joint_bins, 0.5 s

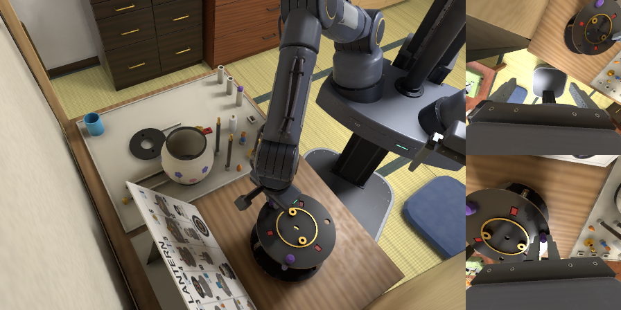R joints 0 56 9 67 -24 72 32, 556 -156 145, -21 5 -98, -23 -97 0, 14. L joints -27 20 -5 95 -17 73 28, 430 117 339, 0 0 -100, 0 -100 0, 110. Torso joints 524. Base. Camera 954 -69 861, -51 -28 -81, -55 83 7

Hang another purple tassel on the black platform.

129 128 128 130 128 124 129 62 128 128 128 128 128 128 128 255 128 128 128 128
